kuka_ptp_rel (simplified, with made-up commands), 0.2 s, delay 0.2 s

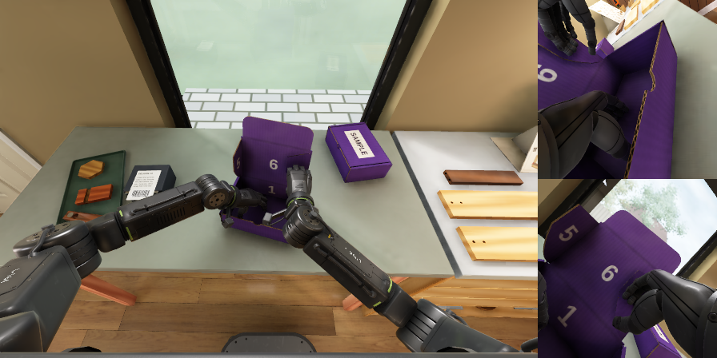R joints 13 19 -47 109 -40 -60 64, 528 -64 989, 60 -2 -80, 80 -2 60, 30, tips 13 18 105, 17 61 105, 4 60 105, -10 61 102, -23 63 91. L joints 45 33 -75 88 60 -40 -12, 490 54 875, 1 -1 -100, -48 88 -1, 69, tips 13 1 105, 17 -81 105, 4 -81 105, -11 -81 102, -24 -81 89. Torso joints 857. Base. Head 0 52. Camera 123 2 1521, 62 0 -79, 0 -100 0

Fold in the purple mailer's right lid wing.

R: PTP_REL {A1 -0.01, A2 -0.03, A3 0.02, A4 -0.07, A5 -0.03, A6 0.06, A7 0.02}
R: GRIP(32.1)
R: SET_middle({middle_x 0.2, middle_y 1.2, middle_z 0.5})
L: GRIP(71.4)
L: SET_thumb({thumb_x 0.6, thumb_y 1.2, thumb_z -1.1})
